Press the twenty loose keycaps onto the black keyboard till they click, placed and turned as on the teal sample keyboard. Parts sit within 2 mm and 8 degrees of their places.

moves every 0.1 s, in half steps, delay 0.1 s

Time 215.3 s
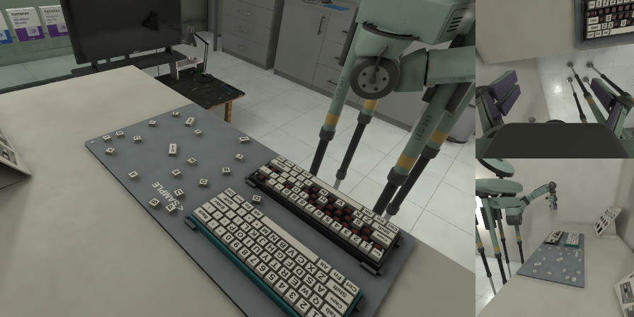C538 R611552317500600500441500581120e666528378

hold
R488502500500512500500e496490500
R470502501500528500500e490490490
R443506503500552500500e480490478
R420512504500576500500e473492467
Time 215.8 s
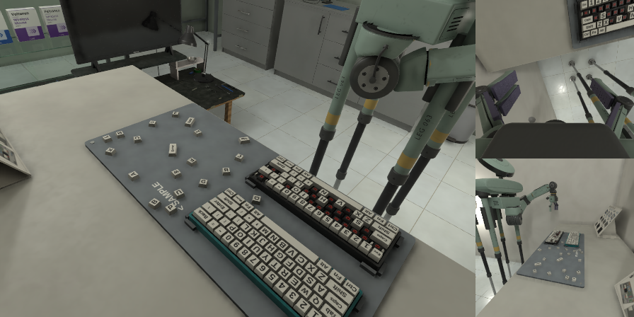C538 R605553317500600500460500592120e664527376

R407518503500590500500e462492456
R404520504500594500500e460502448
R403524506500594500500e456518439
R403528506500594500500e453512444
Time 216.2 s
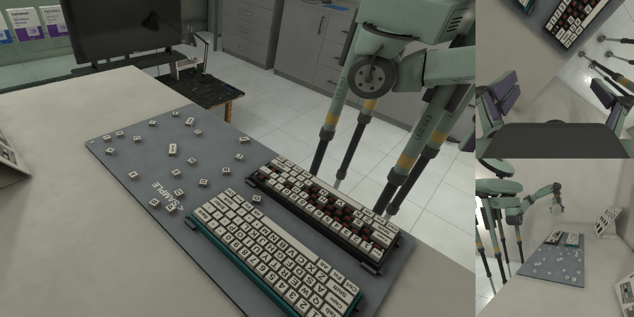C538 R582558318501600500536500593120e655527365

R403532506500596500500e449504451
R406530505499594502500e447514448
R404532504501592503500e442532440
R404536504502592501500e435518448
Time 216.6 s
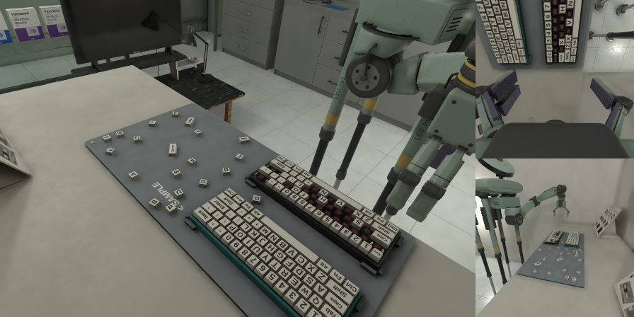C538 R560565319500600501589499546120e642530352

R404540504500592500500e435504460
R406538505499592502500e434514459
R404540504499594502500e427530455
R407542503499592502500e425538458
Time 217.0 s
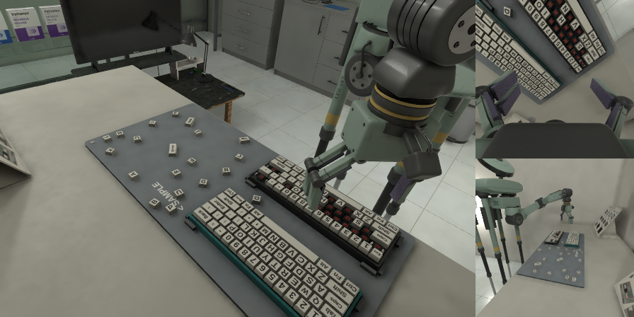C538 R542572320501600500599499486120e626534343

R410542505499586502500e430514473
R422538505499576502500e441500483
R443526503499556502500e458504488
R461518501499540502500e471510491
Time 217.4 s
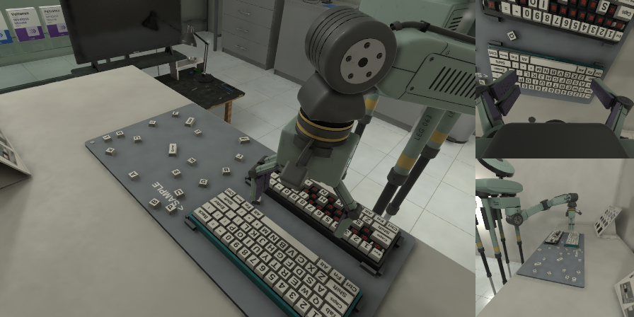C538 R525580321501600500576500435120e612536338

R478512499499524502500
hold
R500500500
hold
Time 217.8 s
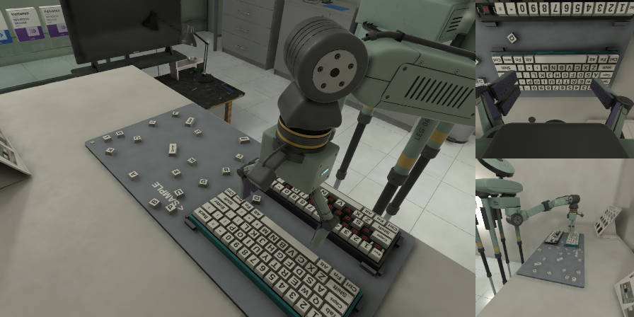C538 R522582321500600500569500428120e610538337

hold
R499500502500498500460
R487500516500492500460
R473502533500486500460
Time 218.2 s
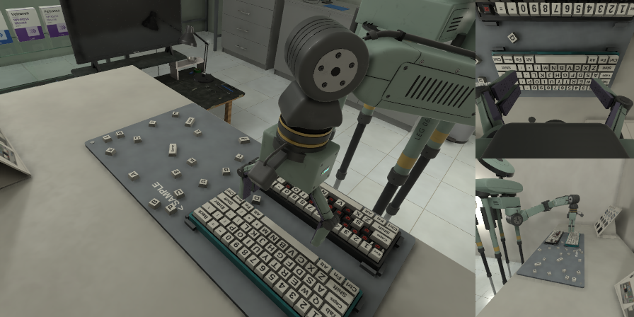C538 R521582324500600500572500431111e609538337

R454508554500476500460e464488499
R441512570500466500460e451484498
R434516578500462500460e444486499
R432520581500462500460e436486501
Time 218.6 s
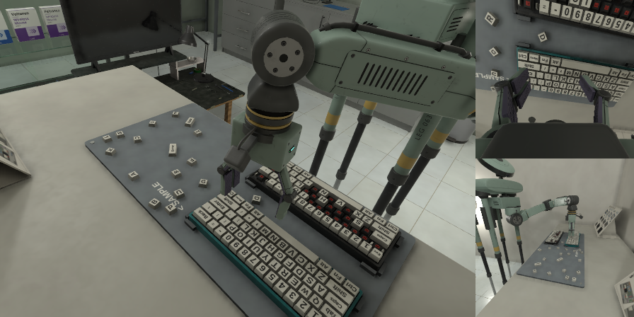C538 R508585339500600500587500451075e599535336

R433522580500462500460e433492502
R437522577502462501460e434494504
R441522570502466501465e437494506
R452520558500472500500e445494508
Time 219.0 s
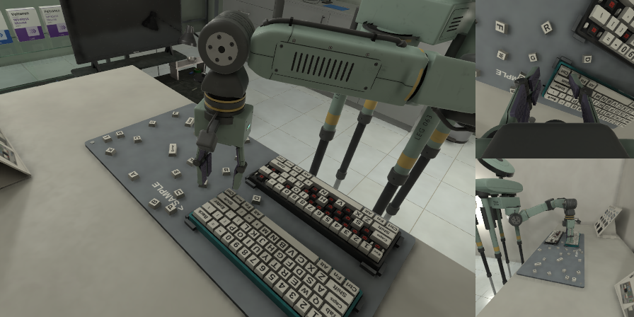C538 R494590355501600500597499475039e584533337

R465514542499480502500
R478510527501486503500
R488504514
R495502504500498500500
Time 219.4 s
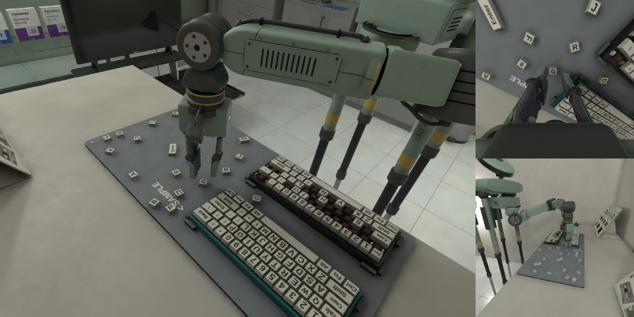C538 R490592360500600500599500484027e578533338

hold
hold
hold
R501514498
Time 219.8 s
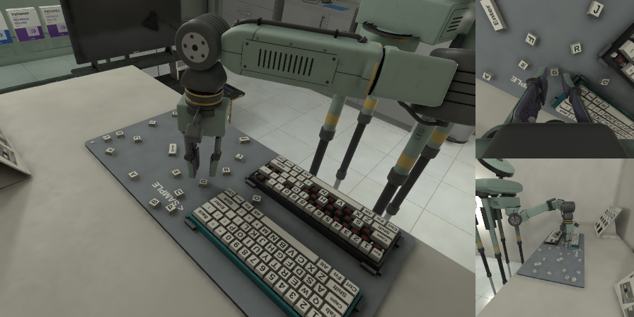C538 R490592360500600500599500484027e578533338

R501528498500502500500
R501532498
R502524501
R502516501
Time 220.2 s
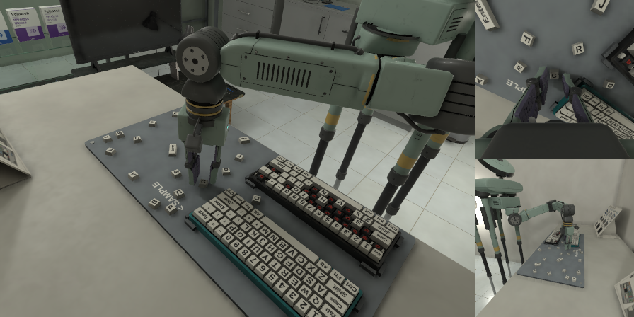C538 R490598360500600500599500483027e578536337

R500508500
R500504500
hold
R500500500500500500487
hold
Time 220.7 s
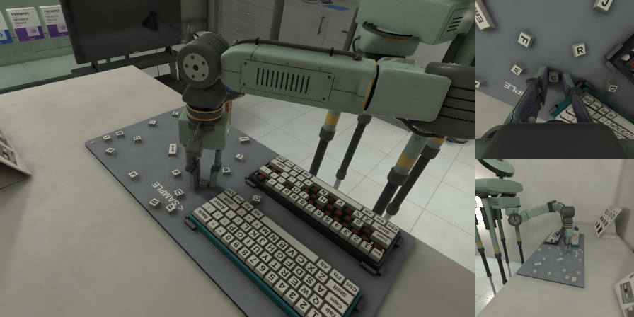C538 R490599360500600500599500483026e578537337

hold
hold
hold
hold
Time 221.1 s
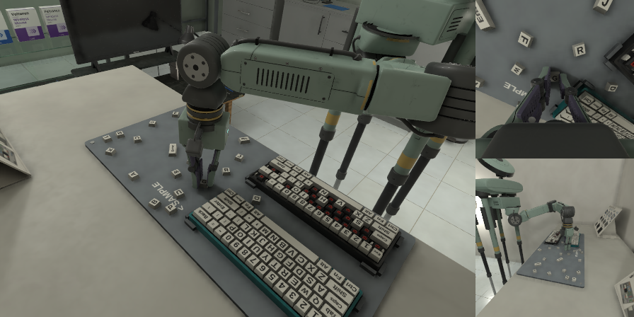C538 R490599360500600500599500483015e578537337

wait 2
R503478499500498500500e503486504
R508458498500492500500e511474506
R522454494500474500500e527468506
R541464488500454500500e543478501
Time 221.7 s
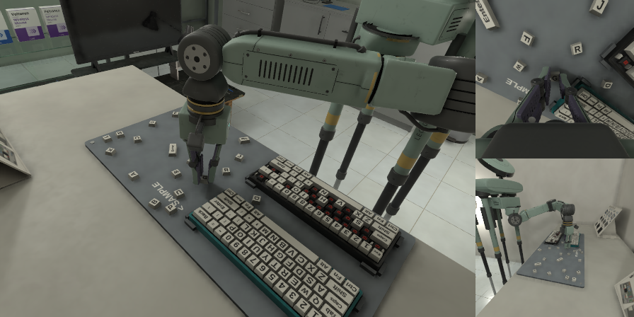C538 R492593359500600500599500488015e580532338

R557478484500436500500e559502492
R571490480502420501500e572502494
R573498479502416501500e580486503
R578500479501412498500e580496503
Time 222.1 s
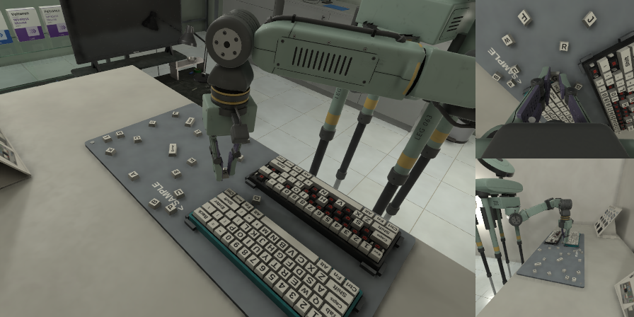C538 R507589355499600500589501546015e596530338

R577500481501412498500e576510503
R576502478501412498500e578504509
R573500479501414498500e577488518
R575500480501412498500e578506516
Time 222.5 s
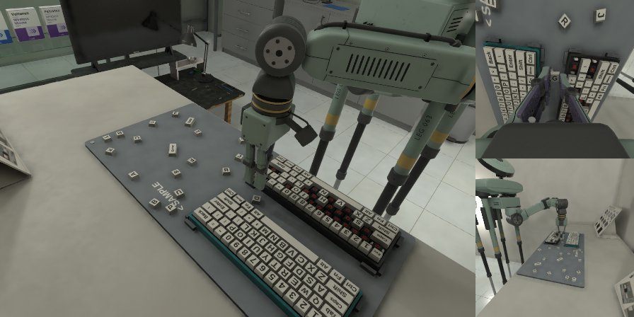C538 R523589351500600500542500591015e613530340

R575502480501414498500e574510518
R576504478500414500500e578496529
R576502478500414500500e577484538
R572502481501416498500e571502532
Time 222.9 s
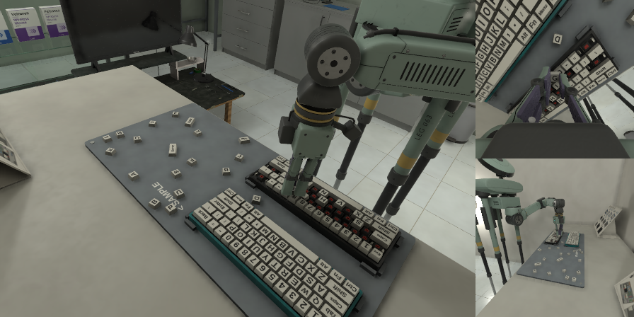C538 R540589346499600500478500598015e631530346

R564502483501426498500e559516526
R554502484501438498500e550508525
R541502488501454498500
R527502492500468500500
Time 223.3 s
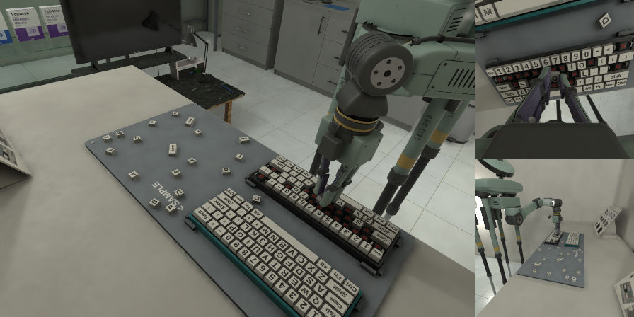C538 R551590343500600500438500579015e642532352

R512502495498484499500
hold
hold
hold
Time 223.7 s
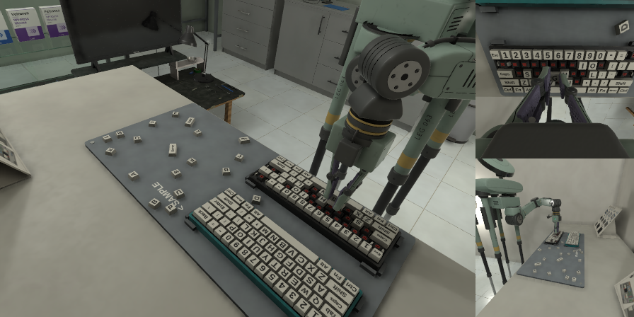C538 R554590342500600500430500572015e643531353

hold
R499506502
R499514502
R499514502
R499510502
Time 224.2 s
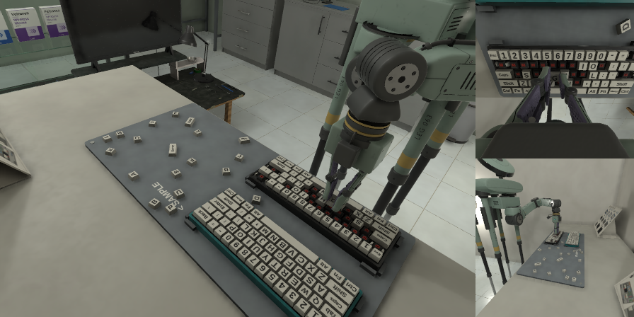C538 R554592342500600500430500572015e643532352

R500508500
R500506500
hold
hold
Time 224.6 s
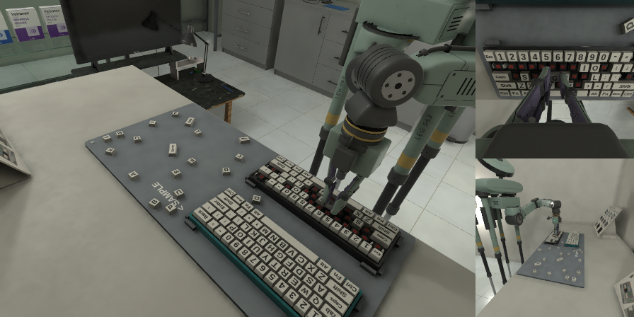C538 R554593343500600500431500572015e643533352

hold
R500500500500500500506
hold
hold
hold
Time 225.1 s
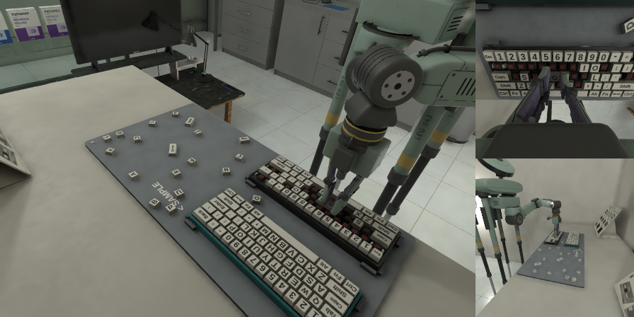C538 R553593343500600500431500572021e643533352

hold
hold
R500494500
R502490501500500500479
R502492501
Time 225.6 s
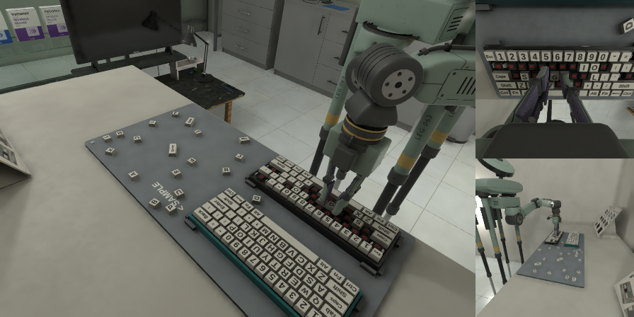C538 R554592343500600500431500572020e643533352

hold
hold
hold
hold
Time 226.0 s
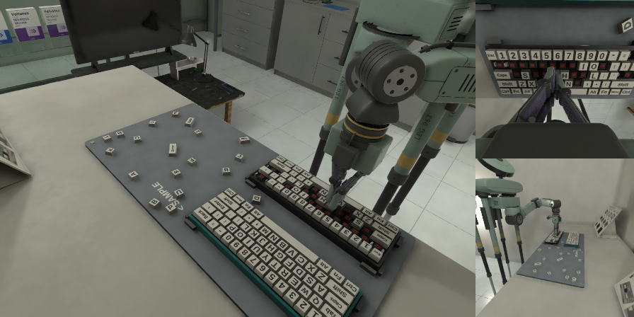C538 R554592343500600500431500572000e644533352

R500502500
R500510500
R500518500
R500520500
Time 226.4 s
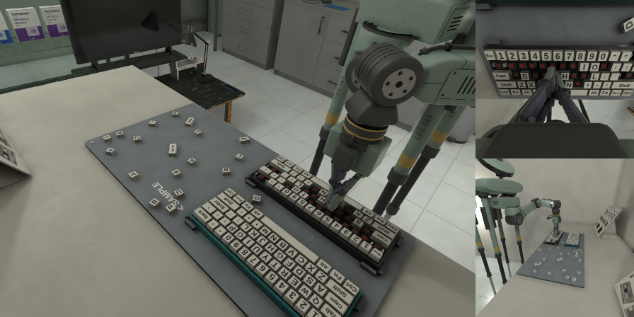C538 R554594343500600500431500572000e644534352

R500518500
R498522499e498502499
R498526499
R498526499502500501500
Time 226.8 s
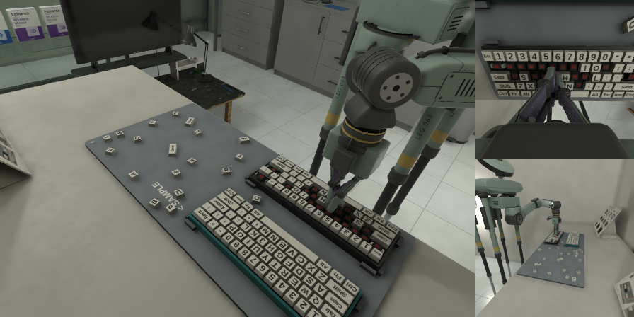C538 R554594343501600499431501572000e643533352

hold
hold
R500506500
R496488500501502503520
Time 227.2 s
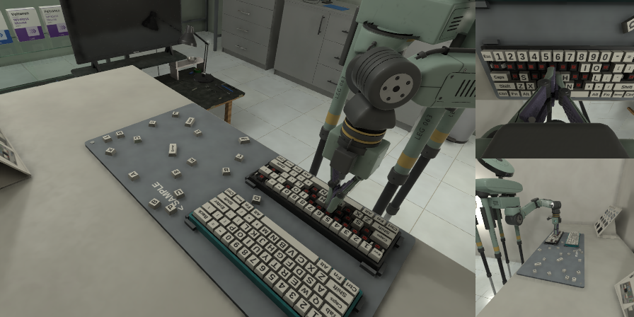C538 R554594343500600500431500572000e643533352

R478480511499508502500
R457480524500514500500
R430488539500524500500e430484466
R410496546500530500500e410484460
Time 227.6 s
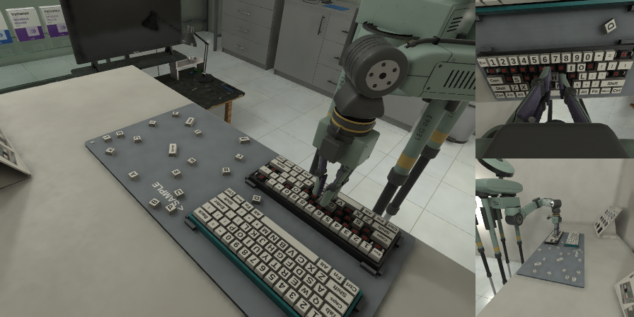C538 R542591349500600500441500581026e635531348

R399500554500536500500e393490457
R394502556500538500500e384494461
R393502557499538502500e379496470
R392502559501538503500e377500478
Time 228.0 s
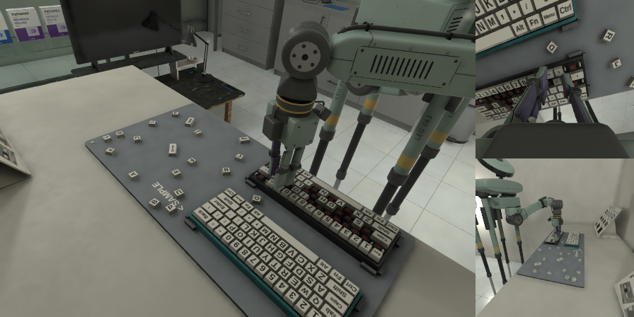C538 R519591361501600500466500594026e609529340

R408504550502532501500e395504488
R419504542499528502500e407506494
R440504531499520502500e432506499
R462502520501512503500e459506500
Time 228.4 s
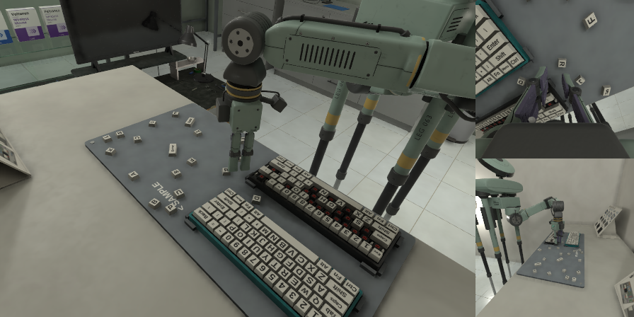C538 R504592369501600500483501599026e589530338

R483502511501506503500e482506499
Re497500501
R501500498500500500500
hold
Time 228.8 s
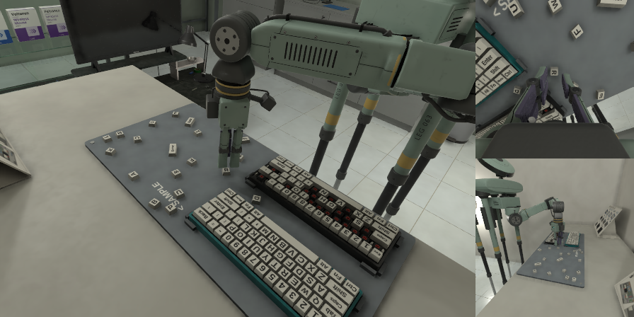C538 R502592370500600500486500599026e587530338

hold
hold
R500516500
R499530502
R499534502
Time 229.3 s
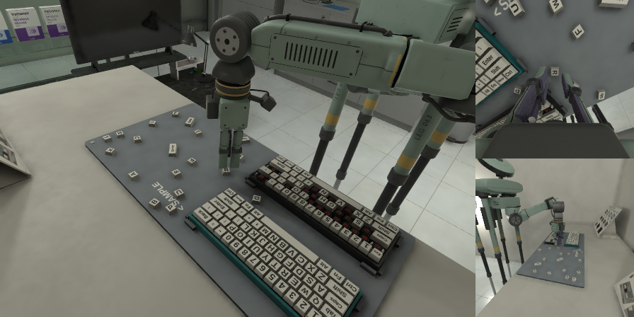C538 R502594370500600500486500599026e586532338

R502526501
R502516501
R500508500
R500504500
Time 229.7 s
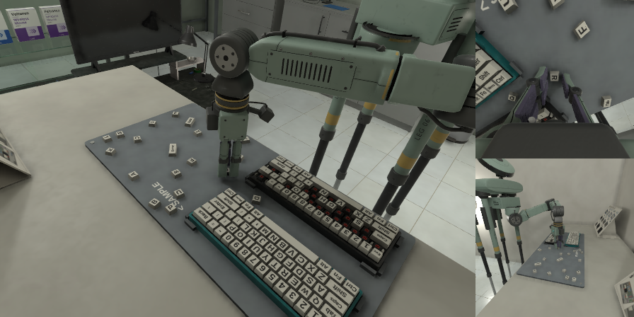C538 R502599370500600500486500599026e586534337

hold
R500500500500500500487
hold
hold
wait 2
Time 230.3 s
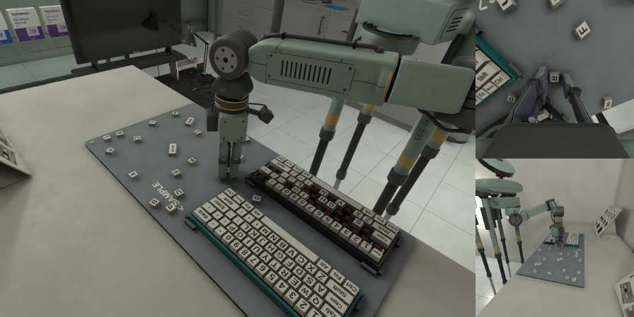C538 R502599370500600500486500599026e586534337

hold
hold
hold
hold
